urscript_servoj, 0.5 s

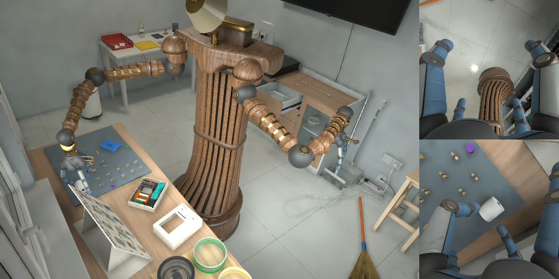R joints 43 87 -108 78 92 -73 50, 777 -323 98, -2 1 -100, 96 -27 -2, 62, tips 0 -41 179, 146 0 158, 0 41 179, -146 0 158. L joints 62 76 86 115 -79 -99 53, -153 714 211, 0 0 -100, 66 75 0, 195, tips 0 110 179, 110 0 179, 0 -110 179, -110 0 179. Torso joints 343. Base. Camera 1322 837 1279, -66 -42 -62, -58 82 6
servoj([0.7526, 1.5256, -1.8791, 1.3558, 1.6120, -1.2692, 0.8696]) # right
rq_move(174) # right
set_thumb([0.000, -0.041, 0.179]) # right
set_index([0.146, 0.000, 0.158]) # right
set_middle([0.000, 0.041, 0.179]) # right
set_ring([-0.146, 0.000, 0.158]) # right
servoj([1.0809, 1.3293, 1.5078, 2.0115, -1.3807, -1.7331, 0.9216]) # left
rq_move(0) # left
set_thumb([0.000, 0.110, 0.179]) # left
set_index([0.110, 0.000, 0.179]) # left
set_middle([0.000, -0.110, 0.179]) # left
set_ring([-0.110, 0.000, 0.179]) # left
set_torso([0.343])
set_base([0.000, 0.000, 0.0000])

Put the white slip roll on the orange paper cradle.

servoj([0.7554, 1.5186, -1.8869, 1.3560, 1.5845, -1.2503, 0.8883]) # right
set_index([0.146, 0.000, 0.157]) # right
set_ring([-0.145, 0.000, 0.158]) # right
set_base([0.000, 0.000, 0.0003])
